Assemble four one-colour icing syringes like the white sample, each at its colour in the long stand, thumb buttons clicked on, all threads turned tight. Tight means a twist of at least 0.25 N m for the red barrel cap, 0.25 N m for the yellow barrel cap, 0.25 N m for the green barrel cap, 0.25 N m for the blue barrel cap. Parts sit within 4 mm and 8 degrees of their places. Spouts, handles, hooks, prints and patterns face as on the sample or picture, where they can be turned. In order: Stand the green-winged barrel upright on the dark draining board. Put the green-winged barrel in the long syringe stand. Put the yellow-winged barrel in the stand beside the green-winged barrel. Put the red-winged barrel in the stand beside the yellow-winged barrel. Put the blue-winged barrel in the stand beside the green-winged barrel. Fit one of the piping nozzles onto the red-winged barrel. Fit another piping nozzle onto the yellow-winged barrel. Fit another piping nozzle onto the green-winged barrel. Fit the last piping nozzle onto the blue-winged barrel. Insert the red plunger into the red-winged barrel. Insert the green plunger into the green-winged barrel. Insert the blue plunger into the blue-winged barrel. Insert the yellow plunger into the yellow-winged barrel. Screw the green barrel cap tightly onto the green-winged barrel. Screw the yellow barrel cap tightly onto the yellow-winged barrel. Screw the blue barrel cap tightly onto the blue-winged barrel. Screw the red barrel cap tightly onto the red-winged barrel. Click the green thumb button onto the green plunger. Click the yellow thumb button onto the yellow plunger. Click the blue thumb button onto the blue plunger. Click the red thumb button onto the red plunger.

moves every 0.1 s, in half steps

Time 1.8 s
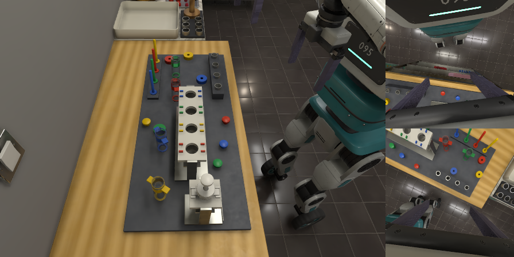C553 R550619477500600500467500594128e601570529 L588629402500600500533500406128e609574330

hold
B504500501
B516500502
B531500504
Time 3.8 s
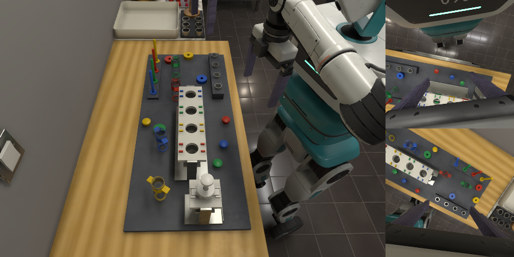C553 R509619458500600500463500593128e557570512 L550629384500600500537500407128e573574314

R497500510498504500500
R496502519496508500500
R495504527496510502500e514514519
R494506535494512503500e520518522
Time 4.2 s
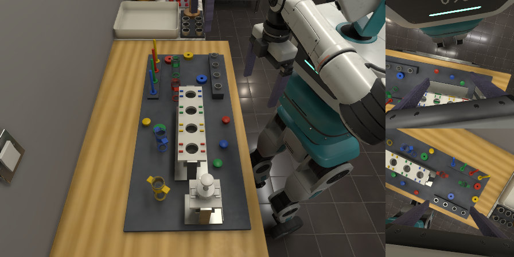C553 R508620462499600497469502595128e559572515 L550629384500600500537500407128e573574314

R492508539492514501500e519528526
R493514543490516501500e519536528
R493520543490516501500e519542530
R492526541488516499500e515550531
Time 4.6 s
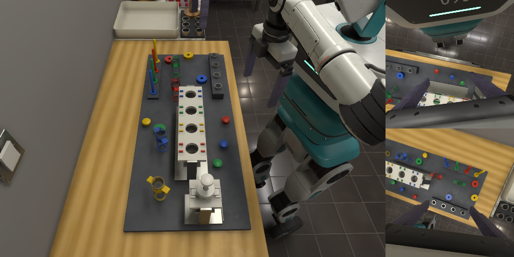C553 R506623472497599489481510598128e563580521 L550629384500600500537500407128e573574314

R492532537488514497500e511552527
R491540529486514498500e507558523
R490544519485512496500e500566520
R489548507487508495500e487566511
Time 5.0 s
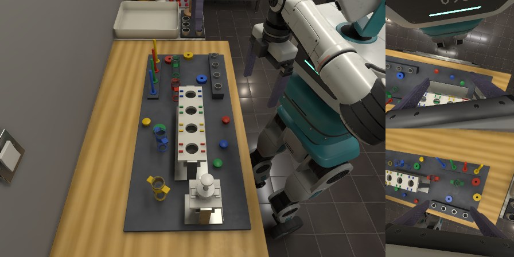C553 R504632477499597478491522597128e565594527 L550629384500600500537500407128e573574314

R487550495489504495500e483564506
R486548481489500495500e476562501
R483544470489496495500e467558491
R482542462491494495500e460556484
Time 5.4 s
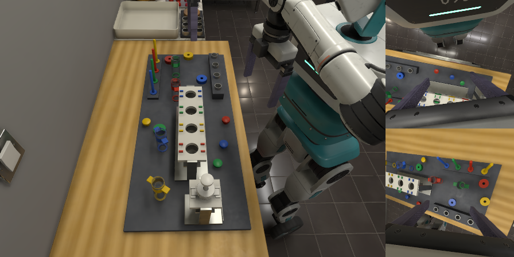C553 R500643472503595469491531595128e559608527 L550629384500600500537500407128e573574314

R481536454496492496500e456546481 Le500498502
R480528448498490498500e453534477
R480520442500486502500e448528469
R482516444502486502500e452522469
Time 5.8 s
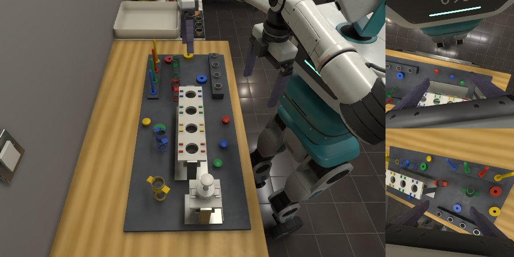C553 R496648461506595469483532593128e549616521 L550629384500600500537500407128e574574314

R485512449504488502500e459508472
R485506453504490504500e463504472
R488502459504490504500e467502473
R490502467504490504500e476496480
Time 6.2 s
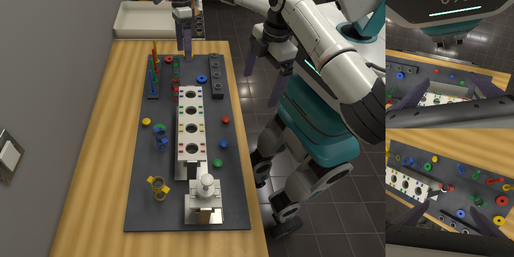C553 R493650451507596473474528593128e540618515 L550629384500600500537500407128e573574314

R491498473504492504500e480492484
R494496479502496504500
R497498486502498502500
hold
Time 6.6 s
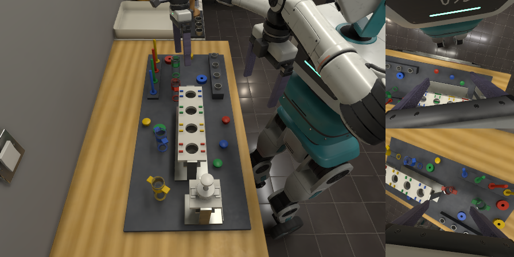C553 R492649447506597475471525592128e536617512 L550629384500600500537500407128e574574314

hold
R500500500
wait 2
R494510517504504502460 L485506488502486500460
R486520540510510503460 L465514474506470499460
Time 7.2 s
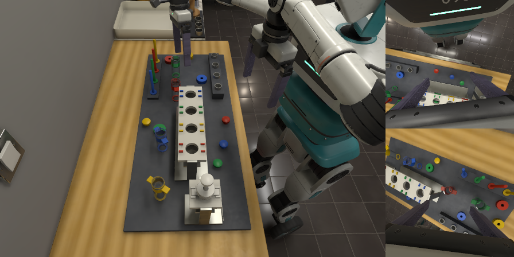C553 R492650449505597477472524593128e537617512 L549630383500600500540500408128e574574313

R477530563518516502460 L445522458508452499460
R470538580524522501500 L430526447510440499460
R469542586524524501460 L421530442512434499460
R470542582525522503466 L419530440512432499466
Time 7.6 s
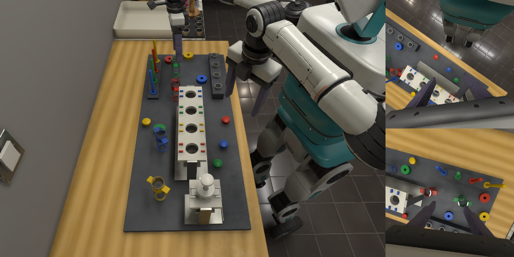C553 R486658464502600491486509599088e539617514 L535635373499600508575506434088e575580305

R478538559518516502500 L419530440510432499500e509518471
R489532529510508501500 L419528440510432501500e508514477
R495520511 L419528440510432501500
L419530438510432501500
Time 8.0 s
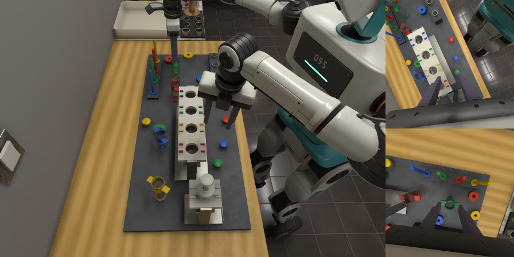C553 R483665473500600500494500600054e541617515 L517642359495599515598508481054e576584300

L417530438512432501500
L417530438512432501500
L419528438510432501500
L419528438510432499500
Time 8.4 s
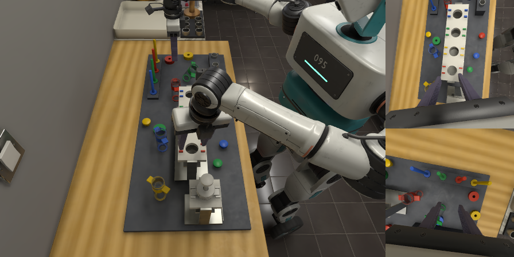C553 R483665473500600500494500600054e541617515 L499649345486597519594507533054e575590299

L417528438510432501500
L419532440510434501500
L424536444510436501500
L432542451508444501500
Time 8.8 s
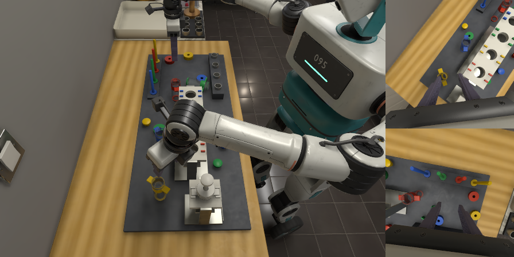C553 R483665473500600500494500600054e541617515 L482656332478596518566501575054e570596303

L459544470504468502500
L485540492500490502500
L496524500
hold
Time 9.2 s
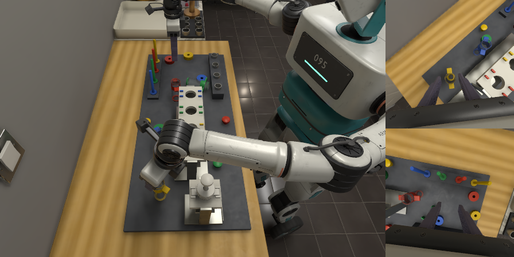C553 R483665473500600500494500600054e541617515 L476664328475596516554500584054e567600306

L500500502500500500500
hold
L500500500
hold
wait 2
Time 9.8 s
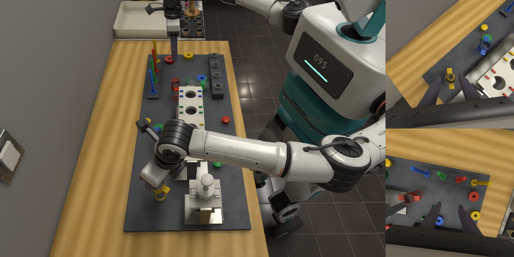C553 R483665473500600500494500600054e541617515 L476664328475596516554500584054e567600306

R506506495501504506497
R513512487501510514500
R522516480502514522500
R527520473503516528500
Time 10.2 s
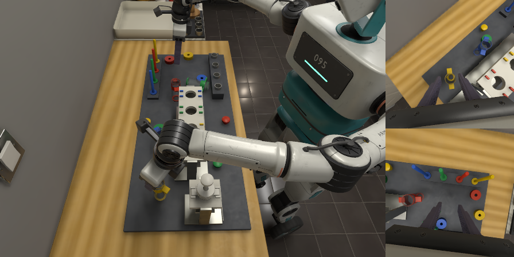C553 R486668469488599503502498600051e545616519 L476664328475596516554500584054e567601306

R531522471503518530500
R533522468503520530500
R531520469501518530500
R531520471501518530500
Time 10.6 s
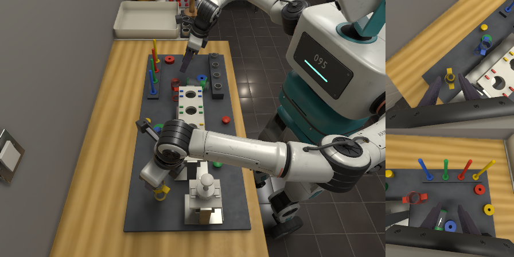C553 R493672463465593508517497599051e551615523 L476664328475596516554500584054e567601306

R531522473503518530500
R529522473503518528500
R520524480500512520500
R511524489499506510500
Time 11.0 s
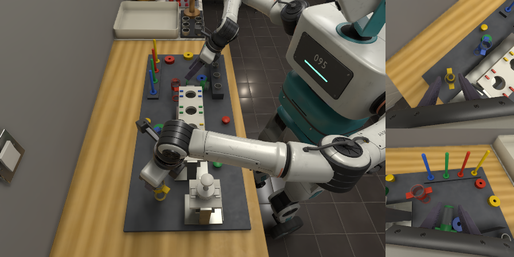C553 R498677458450586514527500596051e549618521 L476664328475596516554500584054e567601306

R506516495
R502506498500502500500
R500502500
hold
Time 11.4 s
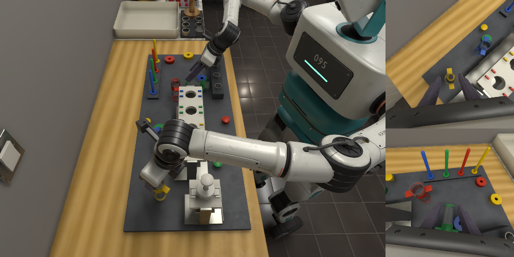C553 R499679457450585515529500596051e548620521 L476664328475596516554500584054e567600306

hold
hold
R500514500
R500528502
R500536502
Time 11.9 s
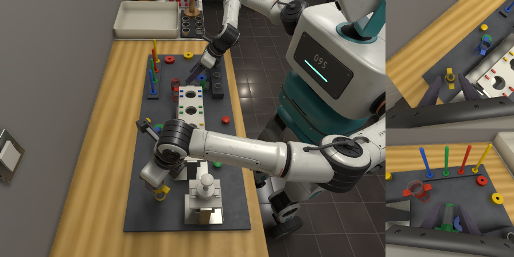C553 R499682457450585515529500596051e548620521 L476664328475596516554500584054e567600306

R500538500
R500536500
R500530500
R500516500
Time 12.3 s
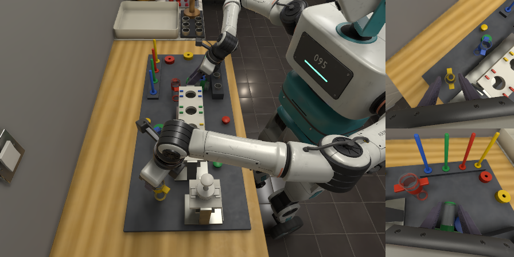C553 R499690458450585515529500596051e548622520 L476664328475596516554500584054e567600306

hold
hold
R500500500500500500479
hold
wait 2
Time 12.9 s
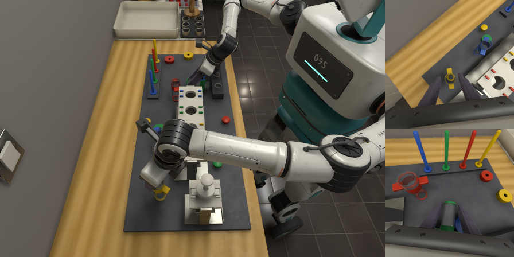C553 R499690458450585515529500596048e548622520 L476664328475596516554500584054e567601306

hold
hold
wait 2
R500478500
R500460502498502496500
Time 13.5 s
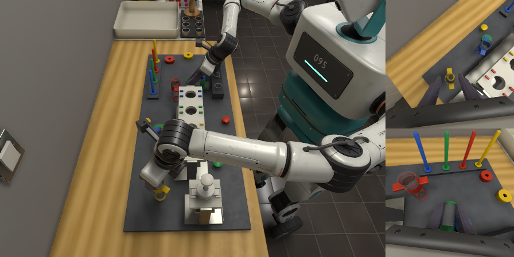C553 R499688458450585515529500596037e548622520 L476664328475596516554500584054e567601306

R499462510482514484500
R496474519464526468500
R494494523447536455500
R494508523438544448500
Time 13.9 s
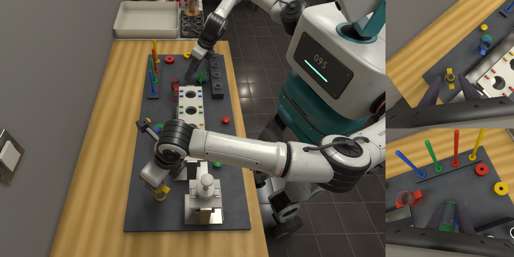C553 R498683461471596500547514587037e556613526 L476664328475596516554500584054e567601306

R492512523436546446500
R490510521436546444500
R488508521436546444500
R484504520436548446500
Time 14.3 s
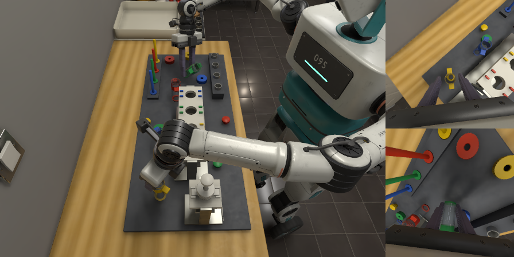C553 R496685466504590457581522555037e560611527 L476664328475596516554500584054e567600306

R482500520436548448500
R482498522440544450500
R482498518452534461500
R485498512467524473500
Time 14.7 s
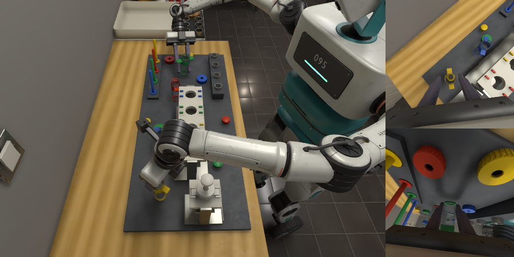C553 R492685471512559420598506519037e554618524 L476664328475596516554500584054e567600306

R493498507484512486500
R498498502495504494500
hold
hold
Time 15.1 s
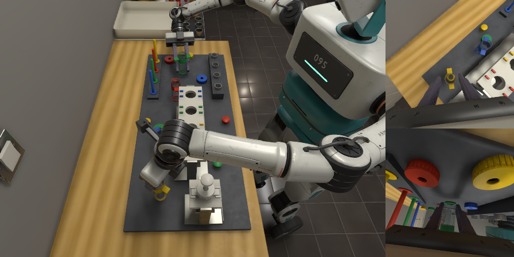C553 R491685472511552416599500513037e552620523 L476664328475596516554500584054e567600306

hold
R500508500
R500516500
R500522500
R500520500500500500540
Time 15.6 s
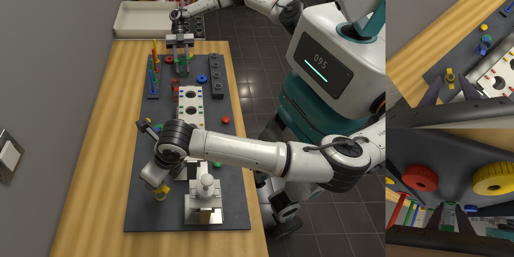C553 R491688472511552416599500513037e552622522 L476664328475596516554500584054e567601306

R500512500500500500540
R500504500500500500540
R500500500500500500540
R500500500500500500540
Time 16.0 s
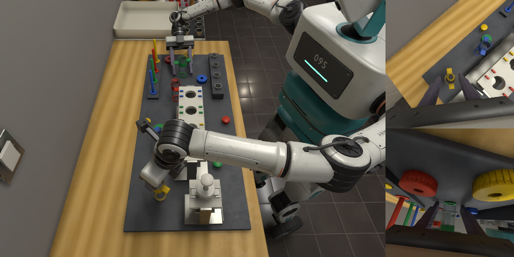C553 R491690472511552416599500513077e551623522 L476664328475596516554500584054e567600306

hold
hold
hold
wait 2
R500476500
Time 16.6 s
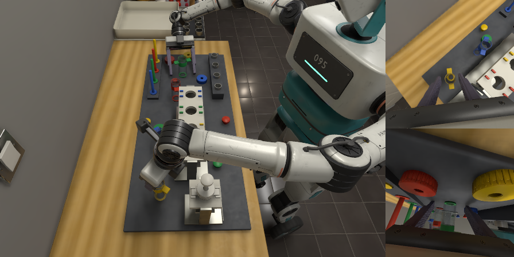C553 R491689472511552416599500513096e551623522 L476664328475596516554500584054e567600306

R500448500
R500420500
R502402500500500500460
R500398498504500500460
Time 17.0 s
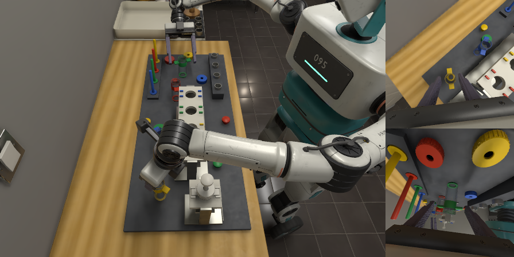C553 R491671472511553416599500513096e555616525 L476664328475596516554500584054e567600306

R500410496512500501460
R502448498539500504500
R502486504563500507469
R499504506575500508500
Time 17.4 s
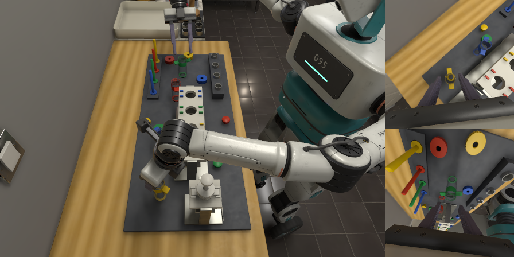C553 R491662472509579439599499513056e560610527 L476664328475596516554500584054e567601306

R497508508577502510500
R495508511577502510500
R496506515574502510500e442524470
R493508511555502508500e451514473
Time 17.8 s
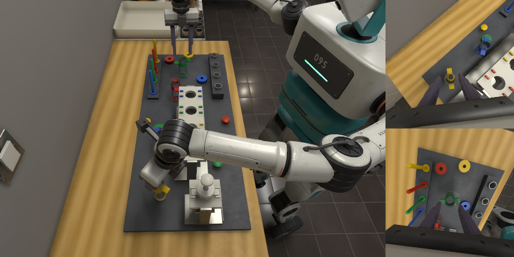C553 R491663474501599490599500512054e551614523 L476664328475596516554500584054e567600306

R496512504533502505500
R500510502
R500506500504500500500
hold
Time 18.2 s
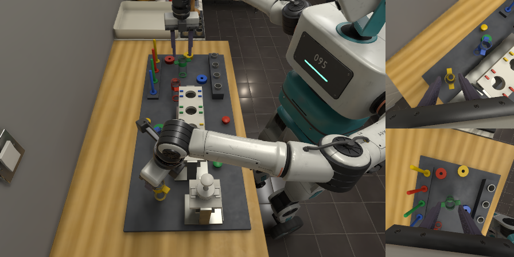C553 R490665474500600500599500511054e547615520 L476664328475596516554500584054e567600306

hold
hold
R502514502
R502528502
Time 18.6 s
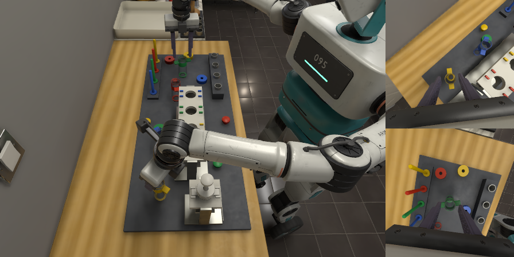C553 R491667474500600500599500511054e547615520 L476664328475596516554500584054e567600306

R500532500
R500528500
R500516500
hold
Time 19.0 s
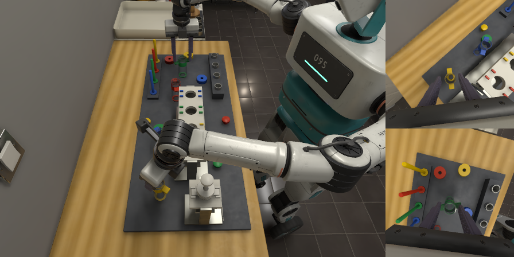C553 R491672474500600500599500511054e548616521 L476664328475596516554500584054e567600306

hold
R500500500498500500478
hold
R500500500500500500500
hold
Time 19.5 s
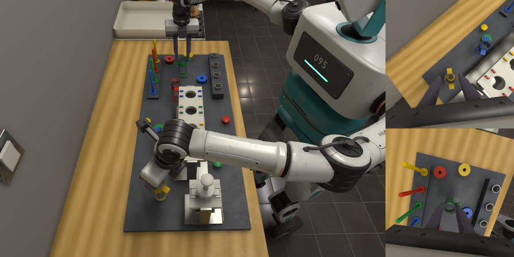C553 R491672474500600500599500511037e548616521 L476664328475596516554500584054e567600306

hold
hold
R500480496500500500495
R501458488
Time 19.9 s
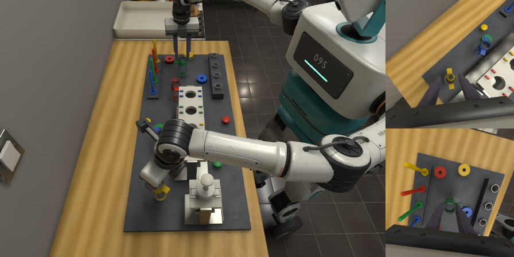C553 R491669474500600500599500511037e548616521 L476664328475596516554500584054e567600306

R504442463500504500500
R508434439500508500500
R508432427500510500500
R510432423500510500500e445484454
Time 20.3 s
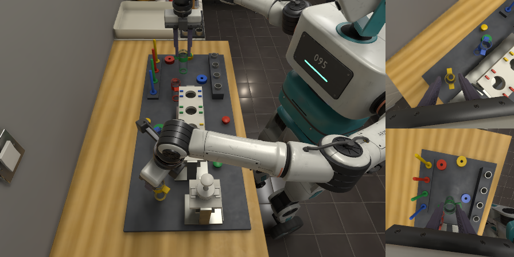C553 R492654460500600500600500505037e539617514 L476664328475596516554500584054e567600306

R510432423500508500500e449466451 Le500492502
R510432421500508500500e455454451 Le500490502
R511442416500510498500e458450448
R511452412500512500500e464442446
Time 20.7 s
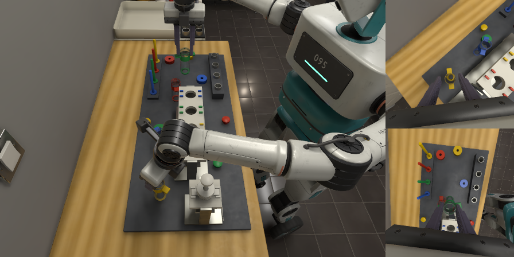C553 R494641442500600501600500498037e528607503 L476664328475596516554500584054e567599306

R510458406498512500500e470438443
R512464402498512500500e476436440
R511478400498512500500e479438436
R511490398498512500500e485436431
